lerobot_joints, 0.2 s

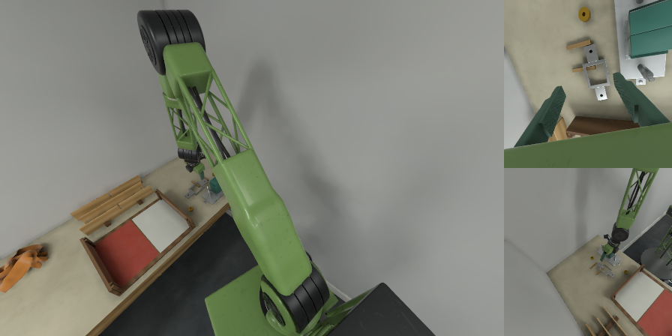R joints -7 43 122 40 -7 32, 806 77 154, 35 -3 -93, -86 -41 -31, 80. Torso joints 816. Camera 11 154 882, 63 -36 -68, -50 -87 0
{"j1.pos": -7.2, "j2.pos": 42.7, "j3.pos": 122.2, "j4.pos": 40.4, "j5.pos": -6.8, "j6.pos": 32.3, "grip.pos": 77, "t1.pos": 815.7}

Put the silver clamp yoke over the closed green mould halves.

{"j1.pos": -7.0, "j2.pos": 46.2, "j3.pos": 118.0, "j4.pos": 34.0, "j5.pos": 0.0, "j6.pos": 38.1, "grip.pos": 77, "t1.pos": 815.5}
